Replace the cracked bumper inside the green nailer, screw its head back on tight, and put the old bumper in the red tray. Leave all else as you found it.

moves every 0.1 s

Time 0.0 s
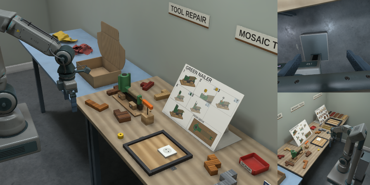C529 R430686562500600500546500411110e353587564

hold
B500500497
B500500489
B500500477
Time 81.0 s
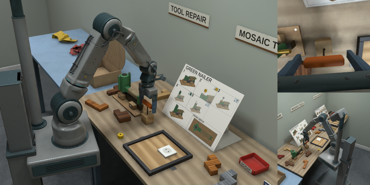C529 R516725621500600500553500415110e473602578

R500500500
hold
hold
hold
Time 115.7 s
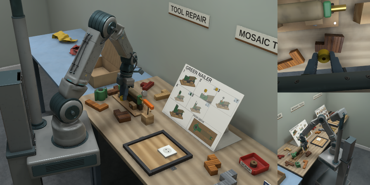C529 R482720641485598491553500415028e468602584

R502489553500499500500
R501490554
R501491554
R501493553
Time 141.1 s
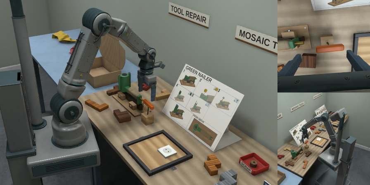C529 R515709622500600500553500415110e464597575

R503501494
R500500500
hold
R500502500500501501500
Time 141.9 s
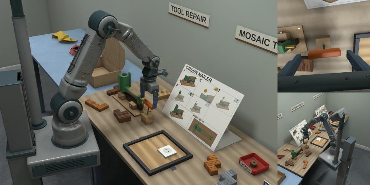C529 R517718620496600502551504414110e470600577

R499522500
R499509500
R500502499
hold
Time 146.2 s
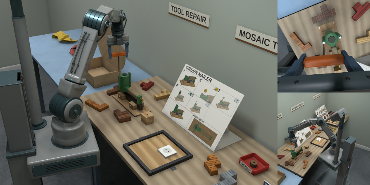C529 R475678679501600500591499541083e460603594

R500500499500446501500
R500500499500446501500
R500500500500445500500
R499500499500445500500
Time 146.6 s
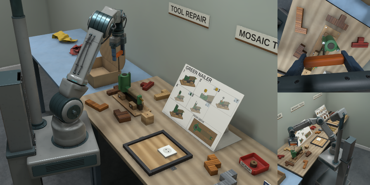C529 R475678679501600500532500595083e465605593

R499500499500445501500
R500499499500445501500
R501499499501445500500
R501500500501445500500
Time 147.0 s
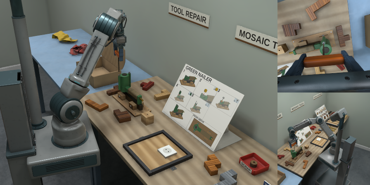C529 R475678679500600500452500588083e471607591

R500500500500449501500
R500500500500468501500
R500500499500488500500
hold
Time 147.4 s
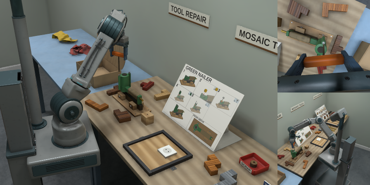C529 R475678679500600501416499554083e475609591

R500500500
hold
hold
R500502500500496500500
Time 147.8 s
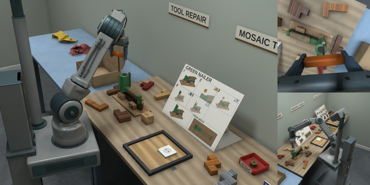C529 R475678679500600500416500554083e475609591

R500505501500491500500
R501507501500489500500
R501506501500490500500
R500507500500494500500
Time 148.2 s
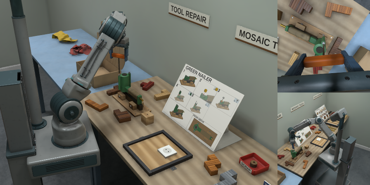C529 R475681679500600500409500541083e477611592

R500508500
R500507500
R500505500
hold
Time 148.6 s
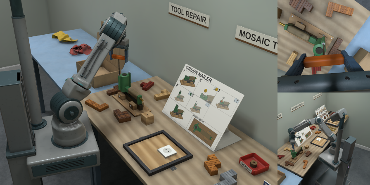C529 R475683679500600501408500540083e477611592

hold
R500505500500522500500
R500505500500543500500
R500503501500551500500
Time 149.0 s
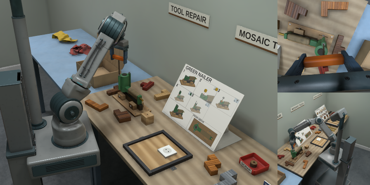C529 R475684679500600500425500566083e475610592

R500501501500552499500
R500501501500553499500
R500501502501553499500
R500501502501553499500
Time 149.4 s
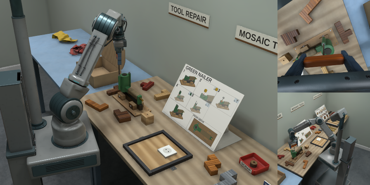C529 R475684679500600500493500600083e469607594

R500501502501553499500
R500501502501552499500
R500501502501552500500
R501501502501553500500
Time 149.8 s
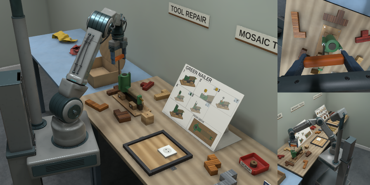C529 R475684679500600499566500575083e463605595

R500501502501553499500
R500501502501552499500
R500501502501552499500
R501501502501553499500
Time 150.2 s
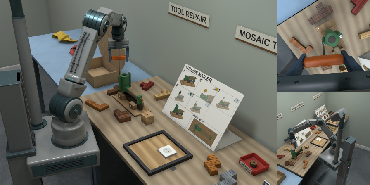C529 R475684679500600498600500507083e458604597

R501501501501553499500
R501501501501552499500
R500501501501552499500
R500501501501553499500
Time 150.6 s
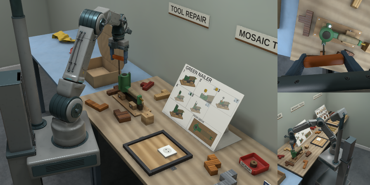C529 R475684679499600498576499435083e454603598

R500501501501553499500
R500501501501552499500
R500501501501552499500
R500501501501553499500
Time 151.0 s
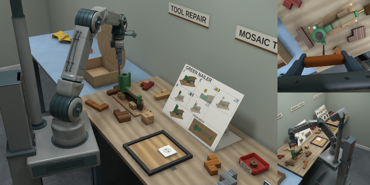C529 R475684679499600499507499400083e450603599

R500501501501553499500
R500501501501552499500
R500501501501552499500
R500501501501553499500
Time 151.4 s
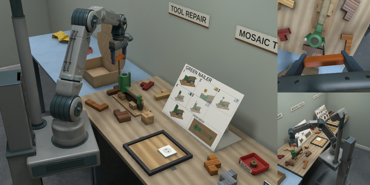C529 R475684679499600499435499424083e446602600

R500500501501548499500
R500497501
R500493501501499500500
R500492500501474500500
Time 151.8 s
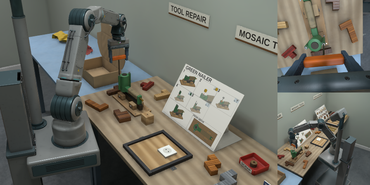C529 R475683679499600500411499454083e444602601

R500496499500456500500
R500499500500448500500
R501500501500446501500
R501500500499446501500
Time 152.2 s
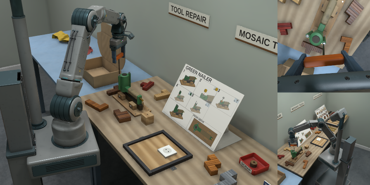C529 R475682679499600500464500407083e447602599

R500500500500447501500
R500500500500447500500
R500500500500447500500
R500500500500447501500
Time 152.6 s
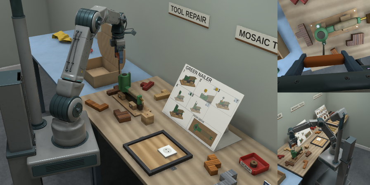C529 R475682679500600499542499409083e451602598

R500500501500447501500
R500500500500446500500
R500499500500446500500
R500499500500447500500
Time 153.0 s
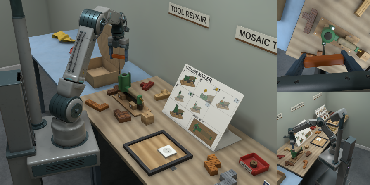C529 R475682680500600499595500468083e455603597

R500500500500447500500
R499500499500447501500
R499500499500447501500e514503495
R500500500500446500500
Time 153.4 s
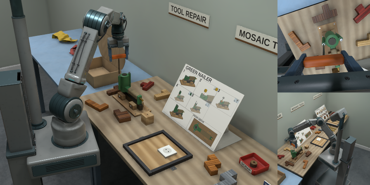C529 R475682680500600499589500546083e460604595

R500500500500446500500
R499499500500447500500
R500500499500447501500
R501500499500447501500
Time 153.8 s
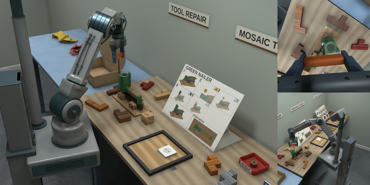C529 R475682680501600500529500596083e466606594

R501500499500447500500
R499500499500446500500
R499500499500446501500
R501500499500447501500
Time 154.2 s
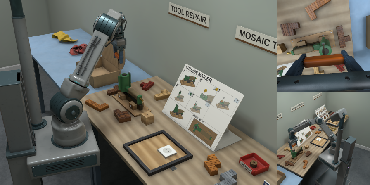C529 R475682679500600500450500587083e471608593

R501501499501451501500
R500502500501469500500
R500504500500489500500
R499505500
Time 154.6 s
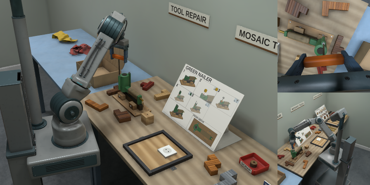C529 R475683679500600501416499555083e476610592

R500505500500500500500
hold
hold
R500502501500523500500
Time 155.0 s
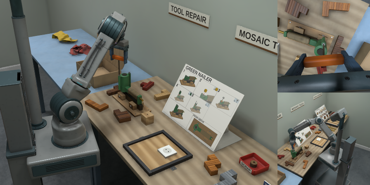C529 R475684679500600500416500554083e476610592

R500502501500545500500
R500502501500554500500
R500502501500555500500
R500502501500556500500
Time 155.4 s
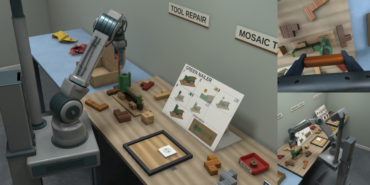C529 R475684679500600500474500596083e470607593

R500502501500556500500
R500502501500555500500
R500502501500555499500
R499502502500556499500
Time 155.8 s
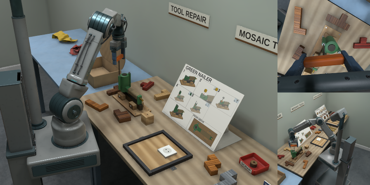C529 R475684679500600499552500585083e464605595

R500502501501556500500
R500501501501555500500
R500501501501555500500
R500501502501555499500
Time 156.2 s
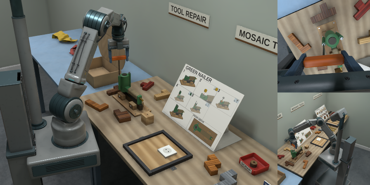C529 R475684679500600499598500520083e459604596

R500501502501555499500
R500501501501556500500
R501501501501556500500
R500501501501555499500
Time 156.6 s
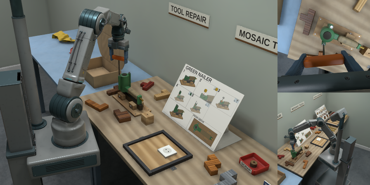C529 R475684679500600499581500441083e454603598

R500501501501555499500
R500501501501555499500
R501501501501555499500
R500501501501555499500
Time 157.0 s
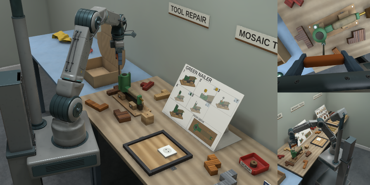C529 R475684679500600499513499401083e450603599

R500501501501555499500
R500501501501555499500
R501501500501555499500
R500501500501554499500
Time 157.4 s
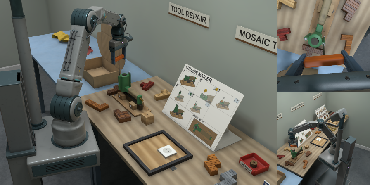C529 R475684679500600499436499423083e445603601

R500500500501550499500
R500497500
R500493500500499500500
R501492500500473500500
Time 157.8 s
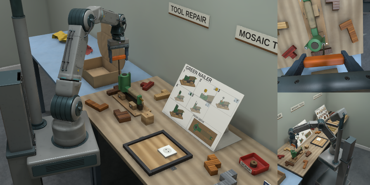C529 R475683679500600499411500454083e443602601

R501497500500455501500
R501500500500448501500
R500500500500447501500
R500499500500447500500
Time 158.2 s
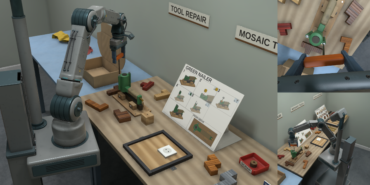C529 R475682679500600499464499407083e447602599

R500500500500447500500
R500500500500446500500
R500500500500446501500
R500500500500447501500
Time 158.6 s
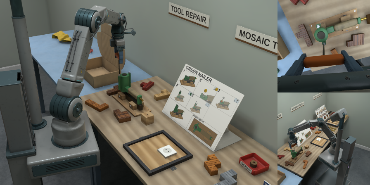C529 R475682679500600500543500409083e451602598

R501500500500447500500
R500500500500447500500
R499500500500447500500
R500500500500446500500
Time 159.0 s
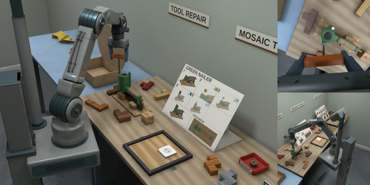C529 R475682680500600500595500467083e455603597

R500500500500446501500
R499499500500447501500
R499499500500447500500
R499500499500447500500
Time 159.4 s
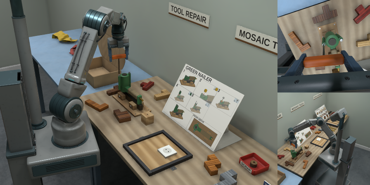C529 R475682680500600500589500546083e459604595

R500500499500447500500
R501500499500446500500
R500500499500446500500
R499500499500447501500
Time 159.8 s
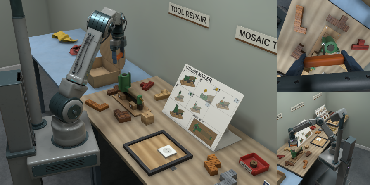C529 R475682679500600500528500596083e464605594

R500500499500447501500e517506497
R501500500500447500500
R500500499500447500500
R499500499500446501500
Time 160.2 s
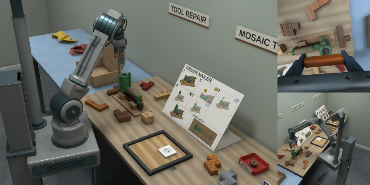C529 R475682679500600500451500587083e471608593

R500500499500450501500
R501502500500469500500
R500505500500489500500
R500505500
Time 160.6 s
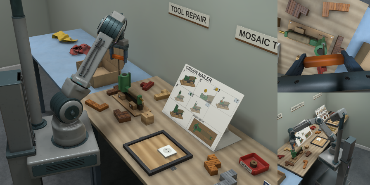C529 R474683679500600500416500554083e475610592

R501504500
R500503500
hold
hold
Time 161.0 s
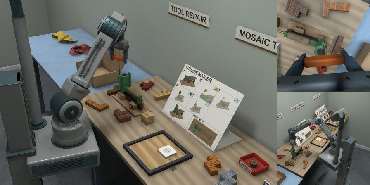C529 R475684679500600500416500554083e475610593

R500502500500523500500
R500502500500546500500
R500502501500554500500
R499502501500555500500
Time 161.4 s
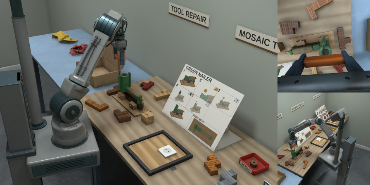C529 R475684679499600500464500593083e471608593

R499502501500555500500
R499502501500555499500
R500502501500555500500
R500502501500555500500
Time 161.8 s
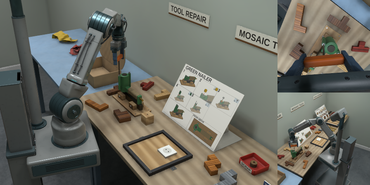C529 R475684679500600500543500590083e465605594

R500502501500556500500
R500502501500556500500
R500502501500555500500
R500502501501555500500
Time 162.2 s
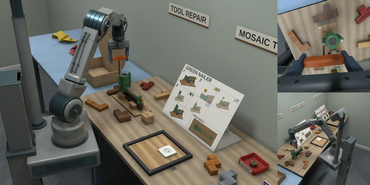C529 R475684679500600499595500530083e460604596

R499502501501555499500
R499502502500555499500
R500502502500556500500
R500502501501556500500
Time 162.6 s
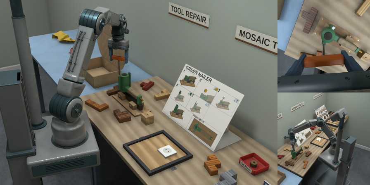C529 R475684679500600499587499450083e455603598

R500502501501555499500
R500502501501555499500
R500502501501555500500
R500501501501555499500
